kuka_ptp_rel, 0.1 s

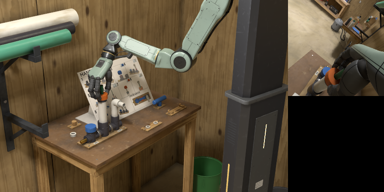R joints -30 20 85 36 -94 -70, 467 370 1003, 0 0 -100, -29 96 0, 45, tips 18 24 149, 31 88 150, 8 89 150, -13 52 67. Torso joints 835. Base. Camera -1163 1301 1801, 75 -53 -40, -58 -81 0

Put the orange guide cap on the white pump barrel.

PTP_REL {A1 -0.32, A2 -1.64, A3 2.45, A4 -1.48, A5 2.42, A6 4.96}
GRIP(30.2)
